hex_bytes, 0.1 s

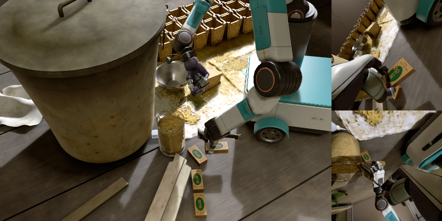R 69 928 978, -13 9 -99, 70 72 -3, 0, tips 15 41 121, 24 54 121, 6 55 122, -8 29 64, -17 31 56. L 126 1121 856, -12 98 -13, 3 -13 -99, 36, tips 15 -19 122, 24 -71 123, 6 -71 122, -8 -28 65, -16 -31 57. Camera 1204, -3 72 69, 100 4 0

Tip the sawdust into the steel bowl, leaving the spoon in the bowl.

81287A76E77682D739FFF8008008008008008008008008008008008008008008007CC7188017DB812828C3A800800800800800800800800800800800800800800800
